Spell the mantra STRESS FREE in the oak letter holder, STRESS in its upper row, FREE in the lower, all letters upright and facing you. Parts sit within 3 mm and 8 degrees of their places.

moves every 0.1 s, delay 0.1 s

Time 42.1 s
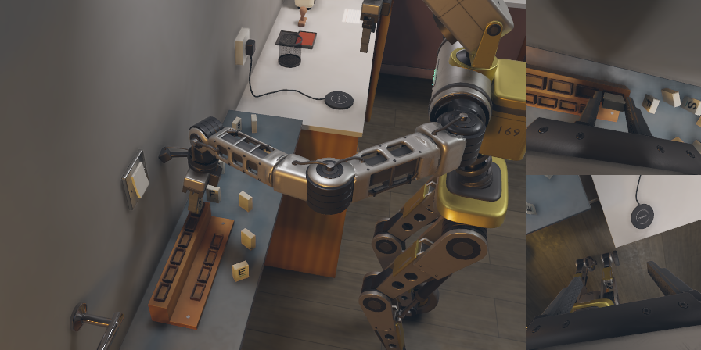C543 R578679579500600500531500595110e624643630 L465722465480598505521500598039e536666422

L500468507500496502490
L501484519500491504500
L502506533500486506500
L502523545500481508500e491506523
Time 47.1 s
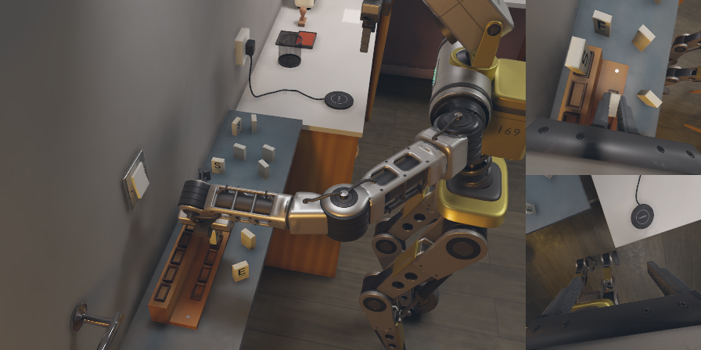C543 R578679579500600500531500595110e624643630 L478732451509591541598500479013e542674411

L501503502
L501504501
L500503500
L500503500
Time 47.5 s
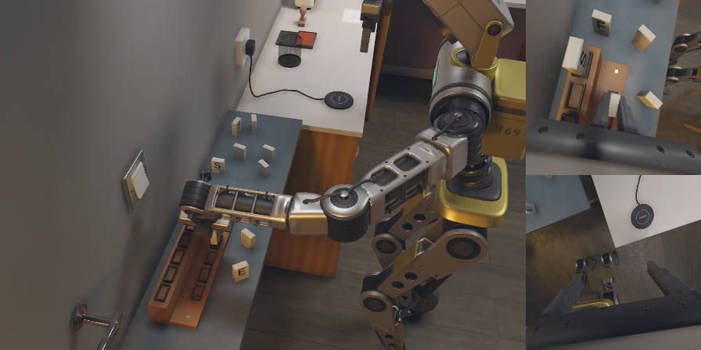C543 R578679579500600500531500595110e624643630 L478733452509591541598500479013e543674411

L500503500e499496500
L500502500e499497500
L500501500
L500503500
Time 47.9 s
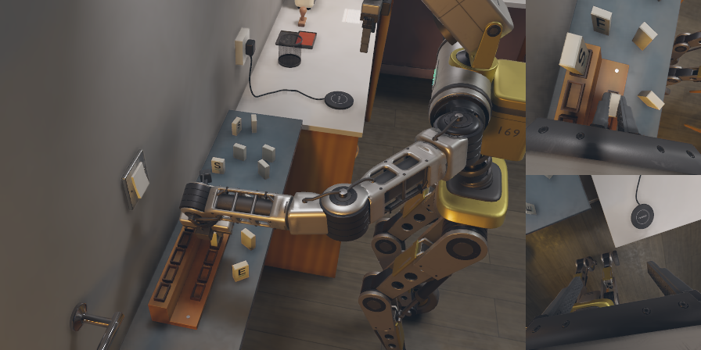C543 R578679579500600500531500595110e624644630 L478734452509591541598500479013e542674411

L500504500
L500505499
L500505499
hold
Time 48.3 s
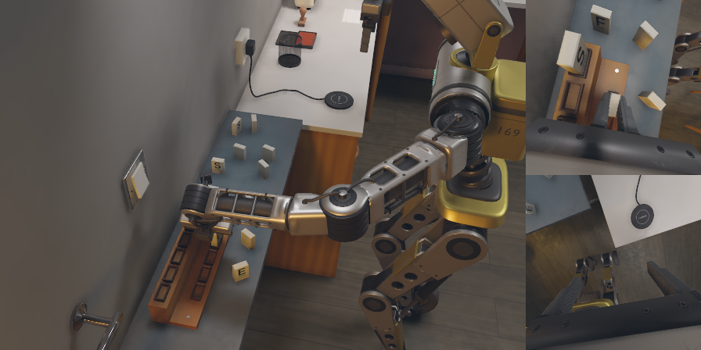C543 R578679579500600500531500595110e624643630 L478736452509590542598500479013e542675412

hold
hold
L500500499500500500510
hold
